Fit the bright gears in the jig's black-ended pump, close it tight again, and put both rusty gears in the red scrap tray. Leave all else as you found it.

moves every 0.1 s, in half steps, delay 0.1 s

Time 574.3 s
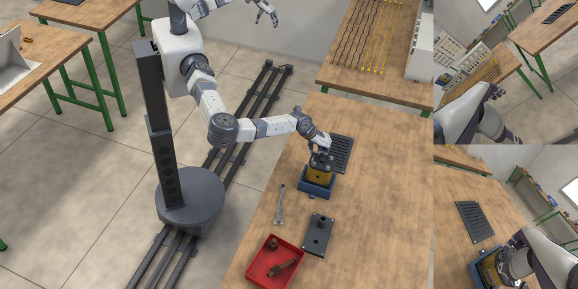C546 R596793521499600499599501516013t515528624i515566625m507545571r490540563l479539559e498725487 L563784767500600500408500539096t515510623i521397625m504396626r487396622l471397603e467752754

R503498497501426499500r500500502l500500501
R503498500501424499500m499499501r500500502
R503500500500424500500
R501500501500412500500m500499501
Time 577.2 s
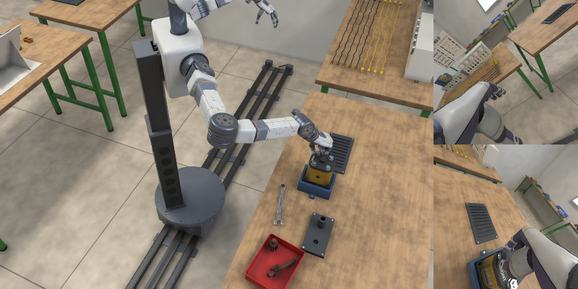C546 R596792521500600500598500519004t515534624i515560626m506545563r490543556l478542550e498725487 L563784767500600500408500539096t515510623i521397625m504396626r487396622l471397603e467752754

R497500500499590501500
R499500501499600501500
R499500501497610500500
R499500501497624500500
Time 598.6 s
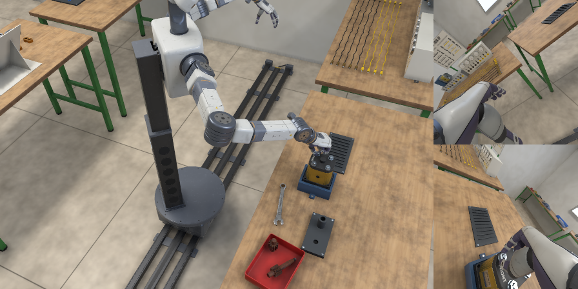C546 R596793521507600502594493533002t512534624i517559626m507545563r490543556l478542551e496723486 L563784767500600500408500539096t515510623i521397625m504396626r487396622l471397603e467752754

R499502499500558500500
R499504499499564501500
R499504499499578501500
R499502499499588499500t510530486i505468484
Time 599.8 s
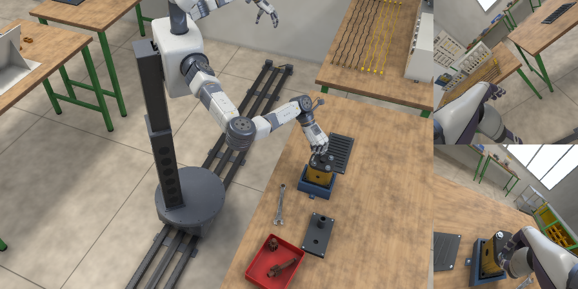C546 R596793521505600494558492419003t513534624i517559626m507545563r490543556l478542551e513736493 L563784767500600500408500539096t515510623i521397625m504396626r487396622l471397603e467752754

R496502498499514501500
R499498499500496500500
hold
hold
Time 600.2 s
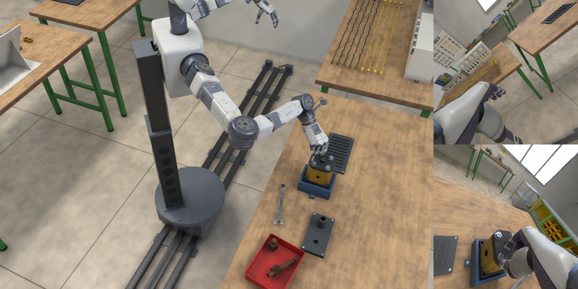C546 R596793521505600493551492415003t512534624i517559626m507545563r490543556l478542551e516736494 L563784767500600500408500539096t515510623i521397625m504396626r487396622l471397603e467752754

hold
hold
R497502500500514503500t512531485
R497502500500528503500e522524515
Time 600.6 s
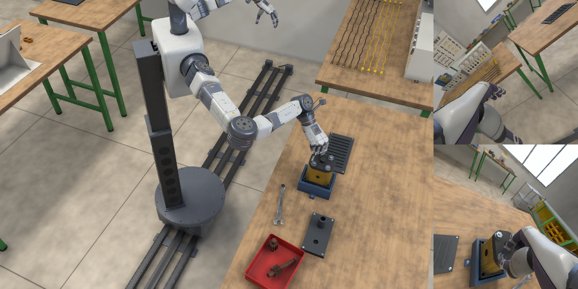C546 R596793521505600494554492416003t514534624i517559626m507545563r490543556l478542551e515736494 L563784767500600500408500539096t515510623i521397625m504396626r487396622l471397603e467752754

R499502501500538503500
R499502501500540500500
R499502501500542500500
R496502501500540500500
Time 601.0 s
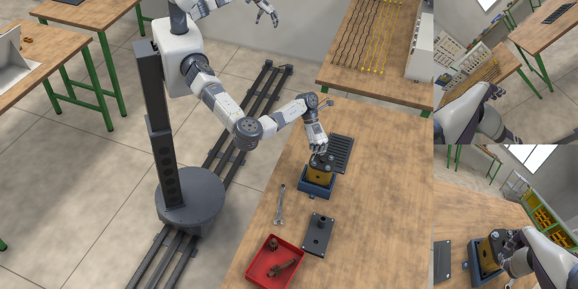C546 R596793521503600493532492406003t512534624i517559626m507545563r490543556l478542551e520740497 L563784767500600500408500539096t515510623i521397625m504396626r487396622l471397603e467752754

R497498500500486500500t515532485i505469484
hold
R496498498
hold
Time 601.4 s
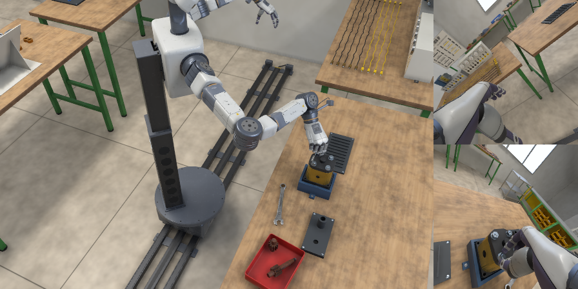C546 R596793521503600493535492407003t514534624i516559626m507545563r490543556l478542551e520740497 L563784767500600500408500539096t515510623i521397625m504396626r487396622l471397603e467752754

hold
Rt508519493i502482493
Rt501502500i500498500
Rt500498500i500502500
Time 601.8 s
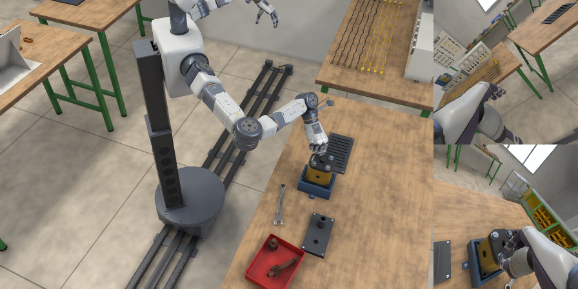C546 R596793521503600493535492407004t514533624i516559626m507545563r490543556l478542551e520740497 L563784767500600500408500539096t515510623i521397625m504396626r487396622l471397603e467752754

R499500501t501496500i501504500
Rt501494499i500506499m500500502r500499502l500499501
Rt501495500i499505499m500499505r500498504l501498503
Rt501498500m500500506r500497505l501498506
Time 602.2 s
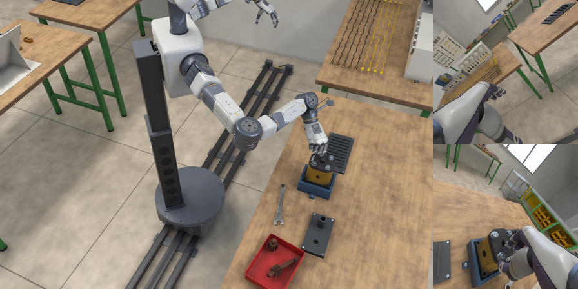C546 R596793521503600493534492406012t514528624i516565625m507545564r490542557l478541552e520740497 L563784767500600500408500539096t515510623i521397625m504396626r487396622l471397603e467752754

Ri499500500m499500506r500499506l500499504
R500490497m500500502r500499504
R497468494m500500502r500500504l500500502
R487454474501488501500t500488500i500512500m500500502
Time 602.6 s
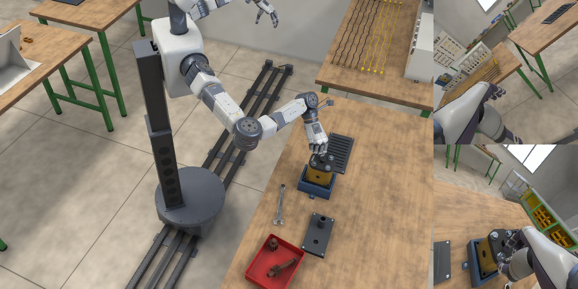C546 R596792521503600493534492406013t515527624i515567625m507544570r490540563l478540557e520740497 L563784767500600500408500539096t515510623i521397625m504396626r487396622l471397603e467752754

R469460439503466503500t500477500i500523500
R453472407501448504500m500500502r500500501l501500501
R444482391503440503500m500499503
R441488391503440503500
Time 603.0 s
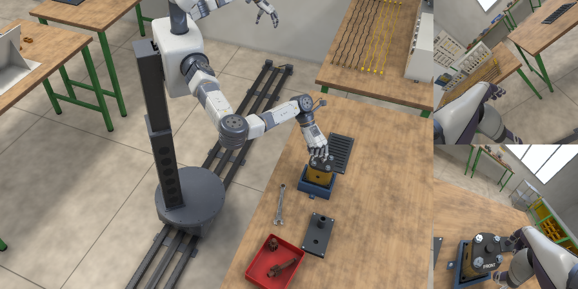C546 R590785508502600494556494417045t515506624i515588625m506544572r490540566l479540559e507730490 L563784767500600500408500539096t515510623i521397625m504396626r487396622l471397603e467752754

R444490391504440504500l500499501e365410483
R446492397504440504500
R446492394506440503500
R448492396504444502500
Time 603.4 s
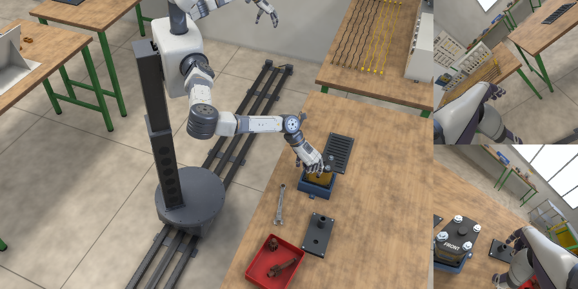C546 R579783488501600498585498447047t515504624i515589625m506543574r490540566l479539560e481713485 L563784767500600500408500539096t515510623i521397625m504396626r487396622l471397603e467752754

R454490406503452500500
R461492416500458500500
R466494428500462500500
R470496438501466501500
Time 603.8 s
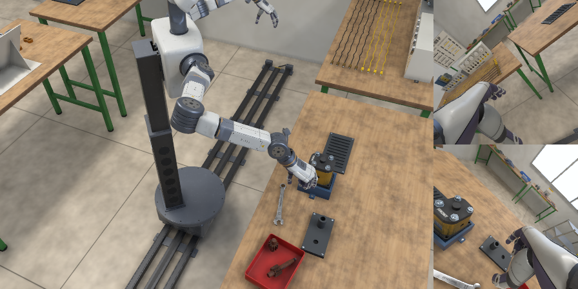C546 R570781471500600499596500473047t515504624i515589625m506543574r490540566l479539560e469706487 L563784767500600500408500539096t515510623i521397625m504396626r487396622l471397603e467752754

R478496455501474501500
R488500478501484501500
hold
hold
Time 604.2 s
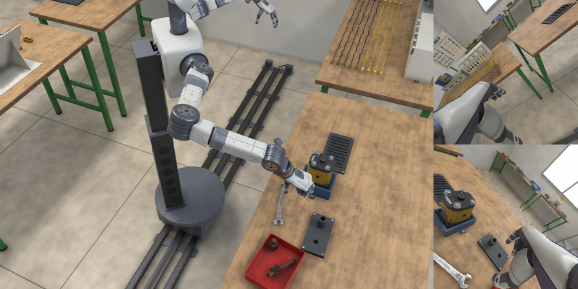C546 R566781462500600501600500491047t515504624i515589625m506543574r490540566l479539560e466713486 L563784767500600500408500539096t515510623i521397625m504396626r487396622l471397603e467752754

R501498501
hold
hold
hold
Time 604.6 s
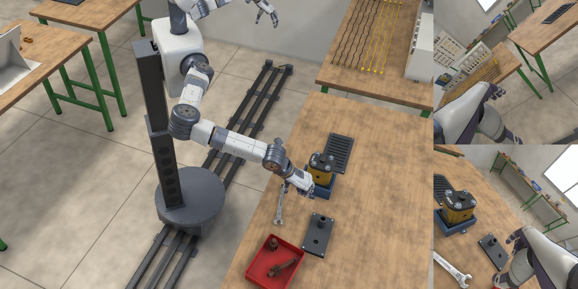C546 R566781462499600500600501491047t515504624i515589625m506543574r490540566l479539560e466713486 L563784767500600500408500539096t515510623i521397625m504396626r487396622l471397603e467752754

hold
hold
hold
hold
